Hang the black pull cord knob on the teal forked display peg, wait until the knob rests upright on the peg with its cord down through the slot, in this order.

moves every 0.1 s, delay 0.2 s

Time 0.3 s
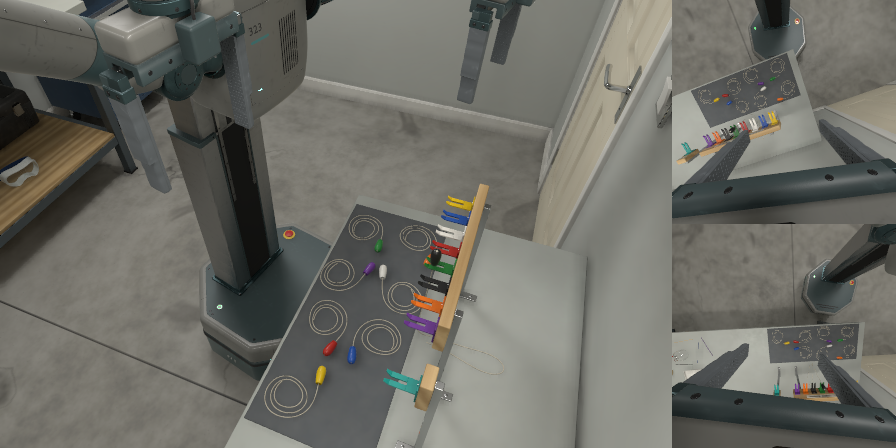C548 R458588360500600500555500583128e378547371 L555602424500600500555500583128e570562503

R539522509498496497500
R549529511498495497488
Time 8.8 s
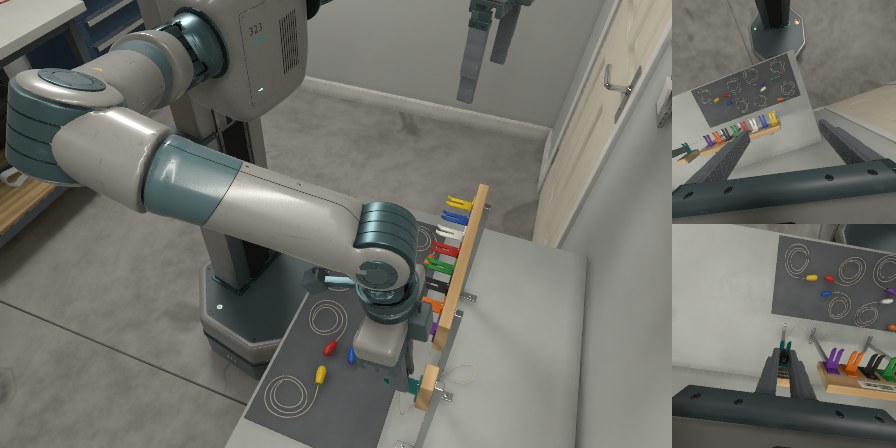C548 R518656322517598494537500593016e428569350 L555602424500600500555500583128e570561504

hold
R500499502
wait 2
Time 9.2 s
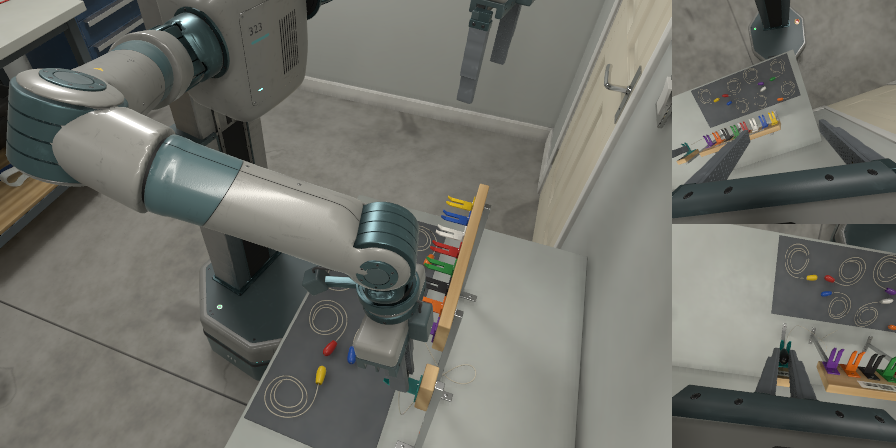C548 R518656322516598494537500593016e428569350 L555602424500600500555500583128e570561504

hold
R499498501
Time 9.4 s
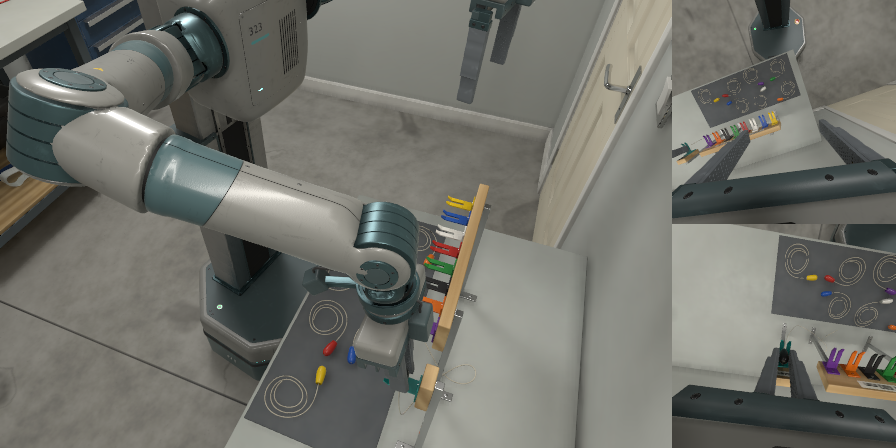C548 R519656322516598494537500593018e428569350 L555602424500600500555500583128e570561504

R498492502
R496485502
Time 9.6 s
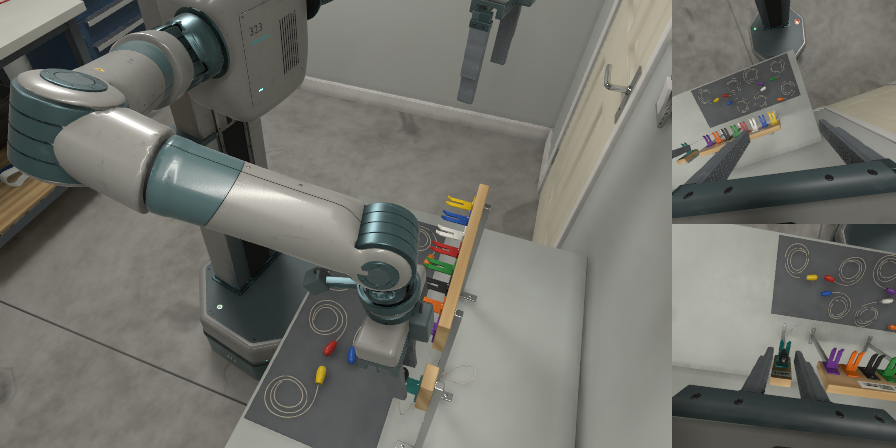C548 R519656322516598494537500593038e428569350 L555602424500600500555500583128e570561504

R494473504
R490464506e490490504
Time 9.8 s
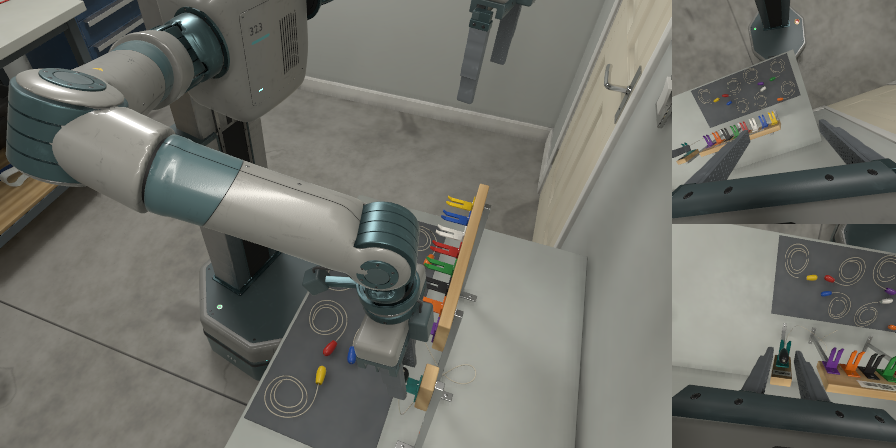C548 R518655322517598494537500593038e428569350 L555602424500600500555500583128e570561504

R485457508e484488504
R480457510e481488504
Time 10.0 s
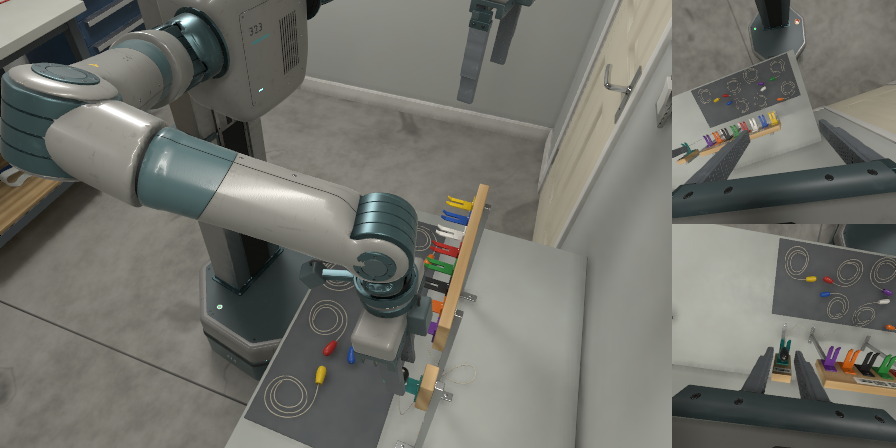C548 R518651322517598494537500593038e426567351 L555602424500600500555500583128e570561504

R481464509e483490504
R484473508
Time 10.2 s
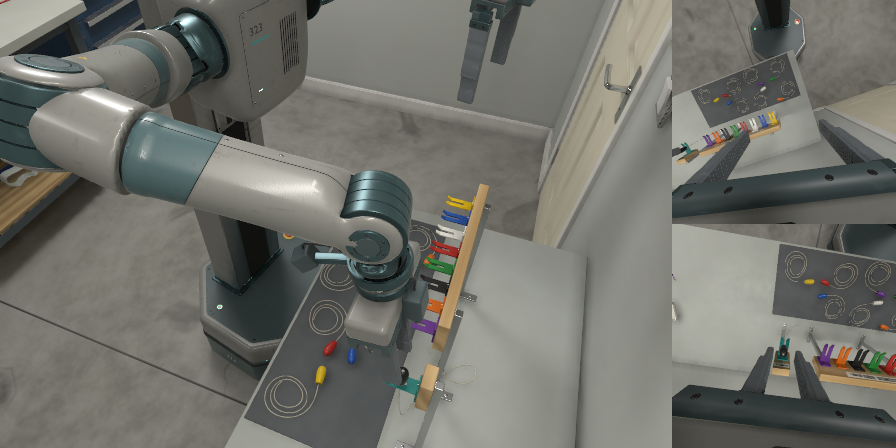C548 R515645323517598493537500593038e424565351 L555602424500600500555500583128e570561504

R490484505
hold
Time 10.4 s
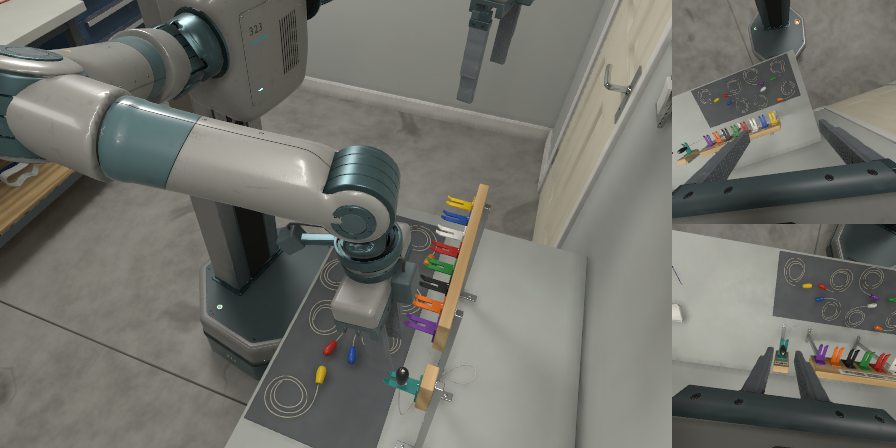C548 R512639324517598493537500593038e420563352 L555602424500600500555500583128e570561504

hold
R499498502
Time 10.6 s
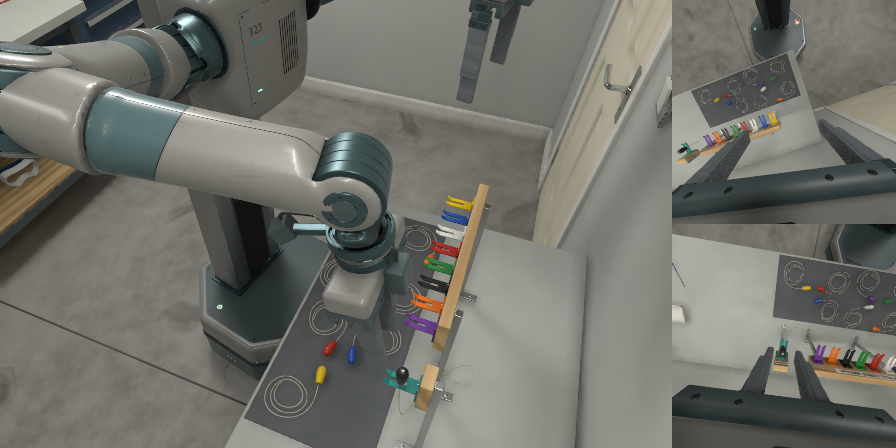C548 R511637325517598493537500593038e418562353 L555602424500600500555500583128e570561504

hold
hold
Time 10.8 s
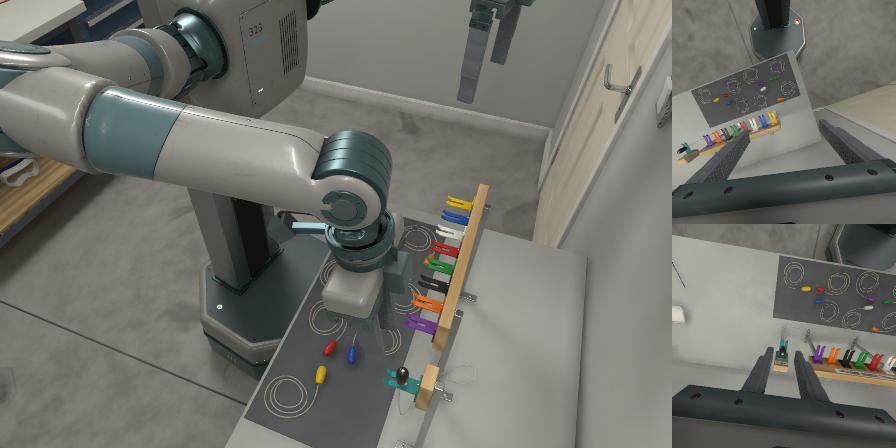C548 R511636325517598494537500593038e417562353 L555602424500600500555500583128e570561504

hold
hold
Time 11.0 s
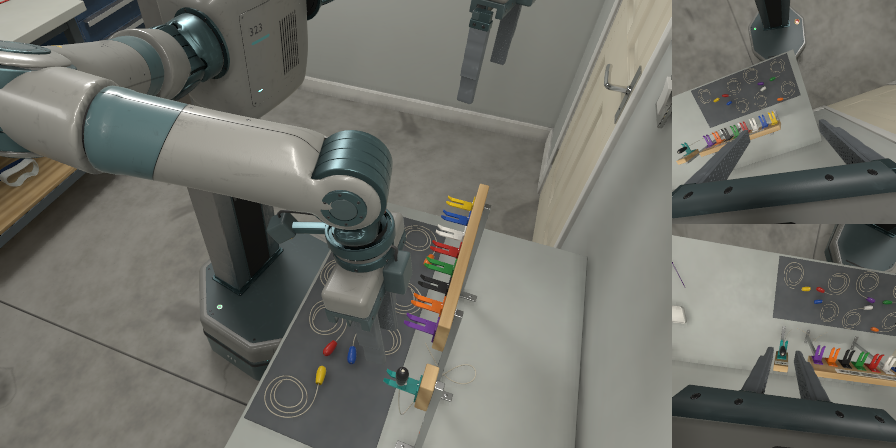C548 R510636325517598494537500593038e417562353 L555602424500600500555500583128e570561504

hold
hold
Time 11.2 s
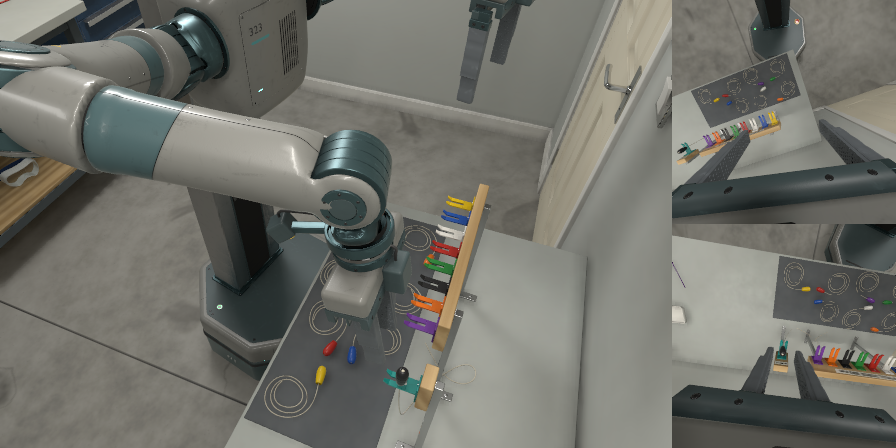C548 R510636325517598494537500593038e417562353 L555602424500600500555500583128e570561504

hold
hold
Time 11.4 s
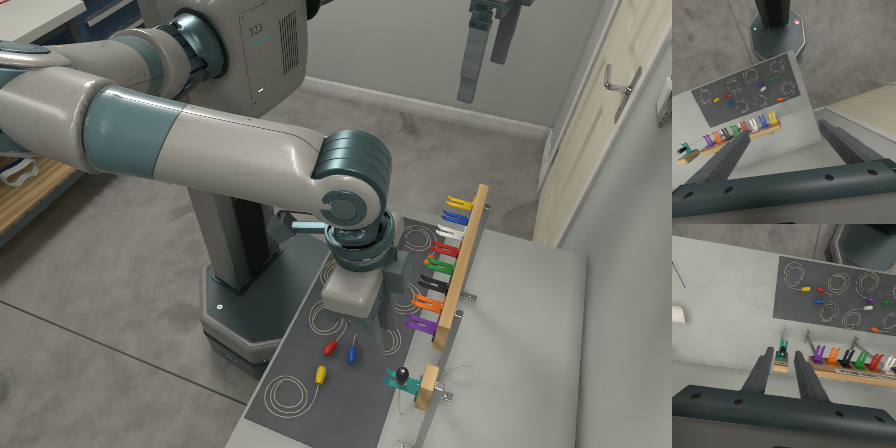C548 R510636325517598494537500593038e417562353 L555602424500600500555500583128e570561504

hold
hold
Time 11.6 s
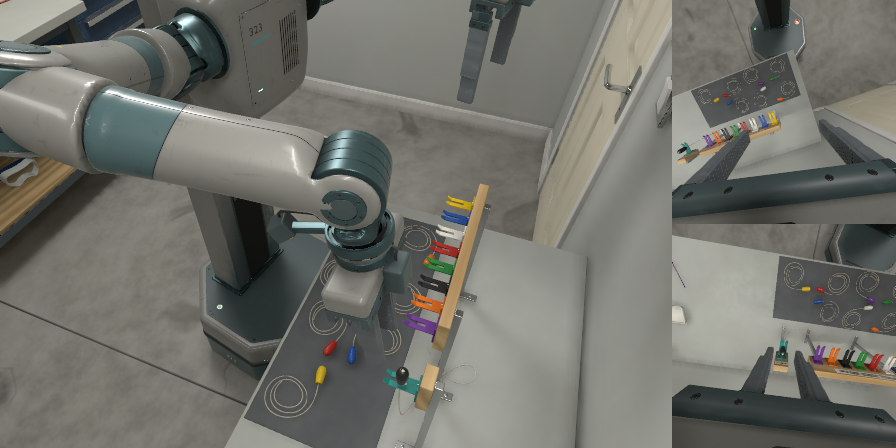C548 R510636325517598494537500593038e417562353 L555602424500600500555500583128e570561504

hold
hold
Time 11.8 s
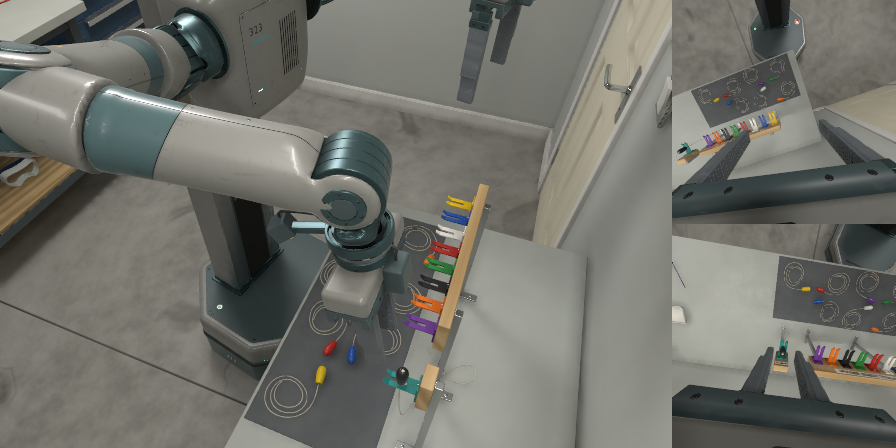C548 R510636325517598494537500593038e417562353 L555602424500600500555500583128e570561504

hold
hold
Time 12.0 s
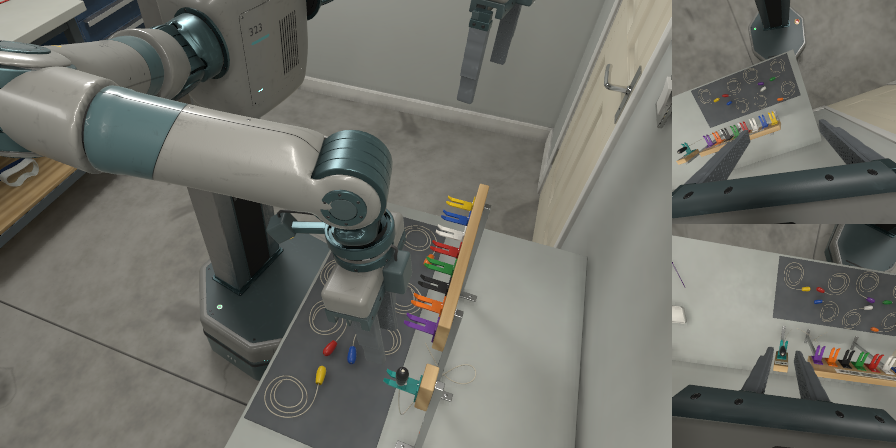C548 R510636325517598494537500593038e417562353 L555602424500600500555500583128e570561504

hold
hold
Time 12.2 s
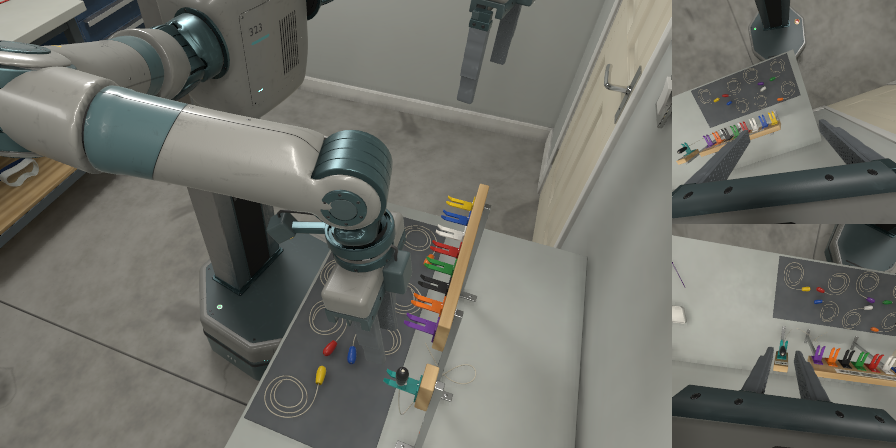C548 R510636325517598494537500593038e417562353 L555602424500600500555500583128e570561504

hold
hold
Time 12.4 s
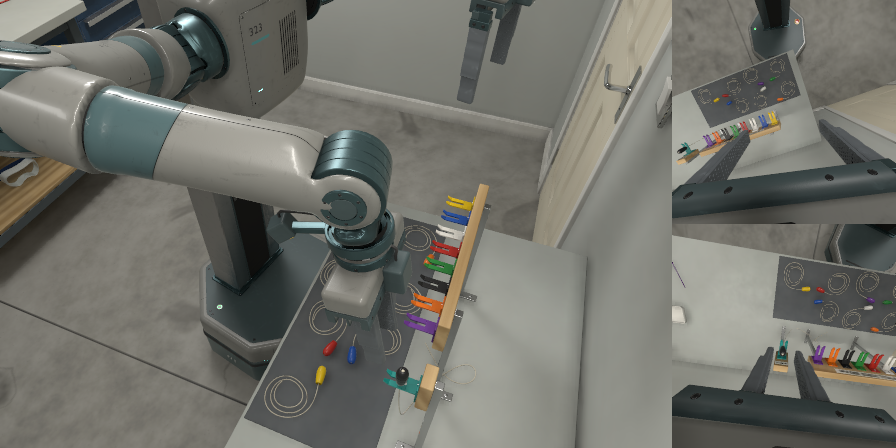C548 R510636325517598494537500593038e417562353 L555602424500600500555500583128e570561504

hold
hold
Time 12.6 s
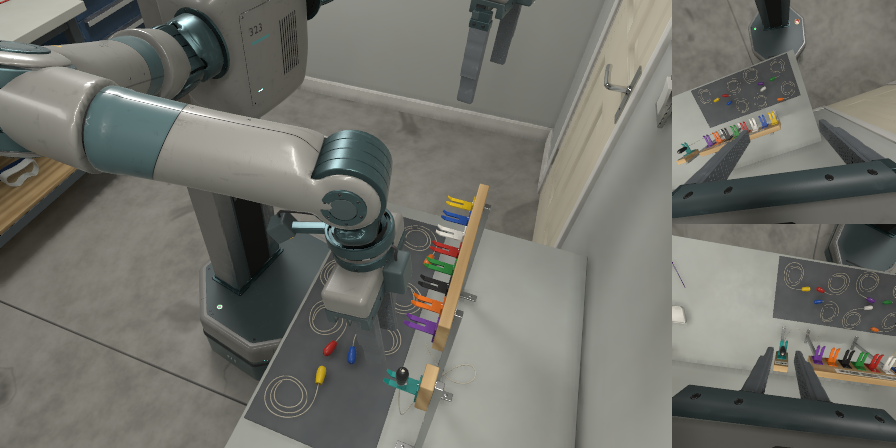C548 R510636325517598494537500593038e417562353 L555602424500600500555500583128e570561504

hold
hold
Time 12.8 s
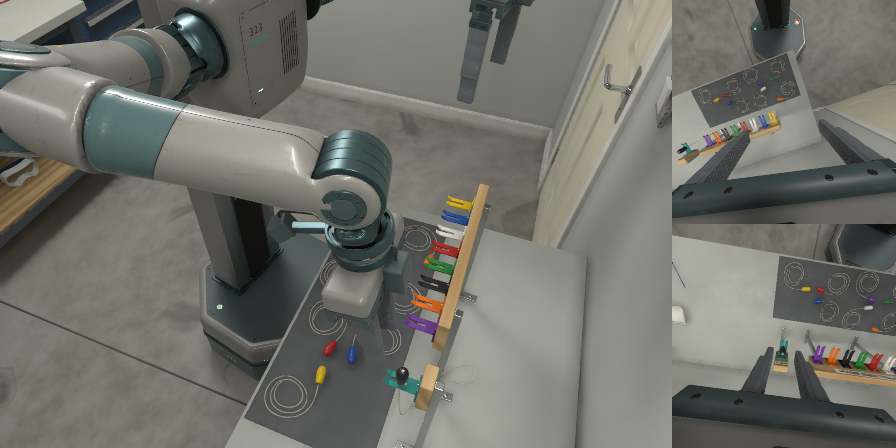C548 R510636325517598494537500593038e417562353 L555602424500600500555500583128e570561504

hold
hold
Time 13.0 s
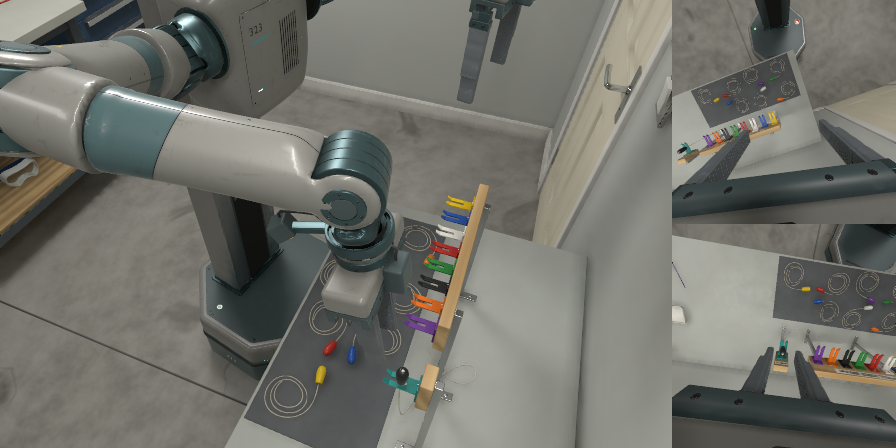C548 R510636325517598494537500593038e417562353 L555602424500600500555500583128e570561504

hold
hold
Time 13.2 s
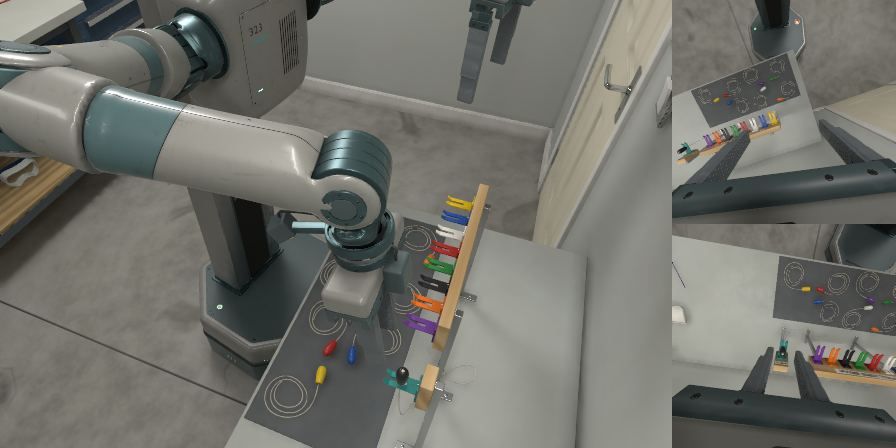C548 R510636325517598494537500593038e417562353 L555602424500600500555500583128e570561504

hold
hold
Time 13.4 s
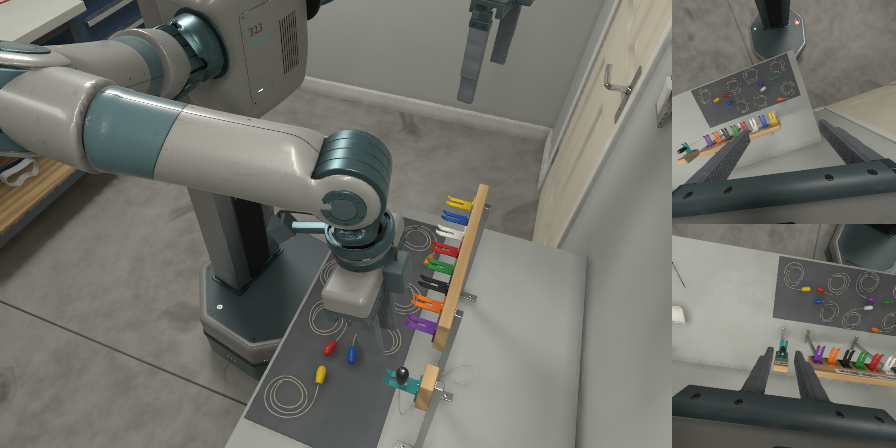C548 R510636325517598494537500593038e417562353 L555602424500600500555500583128e570561504

hold
hold
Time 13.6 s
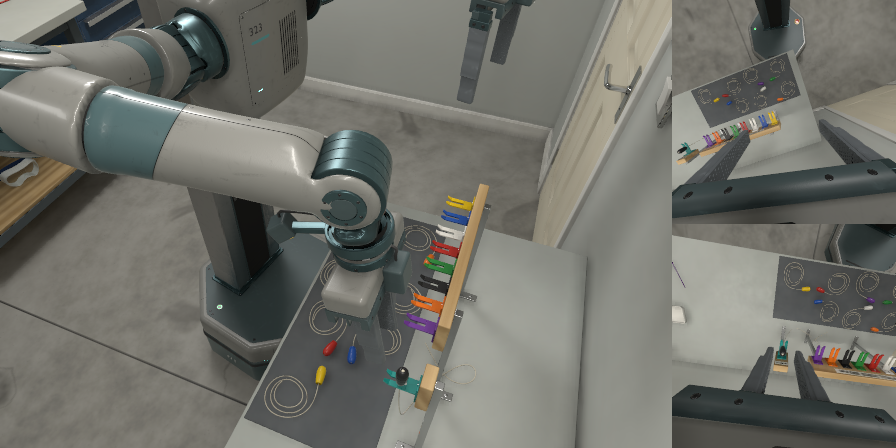C548 R510636325517598494537500593038e417562353 L555602424500600500555500583128e570561504

hold
hold
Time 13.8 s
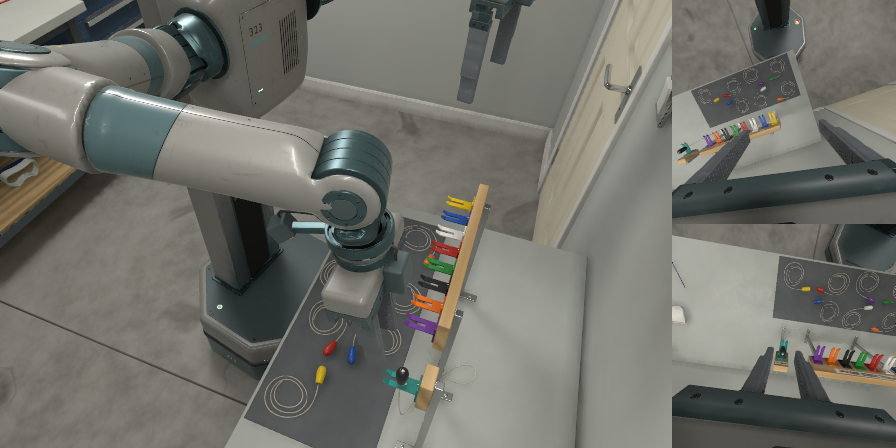C548 R510636325517598494537500593038e417562353 L555602424500600500555500583128e570561504

done
